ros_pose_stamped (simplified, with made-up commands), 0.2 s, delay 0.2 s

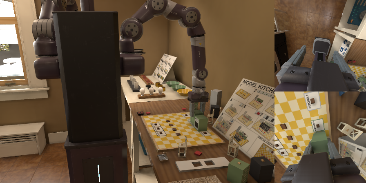R 11 -525 77, -1 1 -100, 0 -100 -1, 47. L 452 98 256, 0 0 -100, 0 -100 0, 94. Base. Camera -904 -56 493, 95 -15 -28, -16 -99 -2
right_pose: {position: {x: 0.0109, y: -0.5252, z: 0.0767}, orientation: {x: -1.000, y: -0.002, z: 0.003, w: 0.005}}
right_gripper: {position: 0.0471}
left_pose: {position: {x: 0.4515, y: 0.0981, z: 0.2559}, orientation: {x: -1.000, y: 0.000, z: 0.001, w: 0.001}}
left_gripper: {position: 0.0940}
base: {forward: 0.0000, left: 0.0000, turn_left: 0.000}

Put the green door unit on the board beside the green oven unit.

right_pose: {position: {x: 0.0105, y: -0.5252, z: 0.0689}, orientation: {x: -1.000, y: -0.002, z: 0.003, w: 0.004}}
right_gripper: {position: 0.0351}
left_pose: {position: {x: 0.4517, y: 0.0982, z: 0.2558}, orientation: {x: -1.000, y: 0.000, z: 0.000, w: 0.001}}
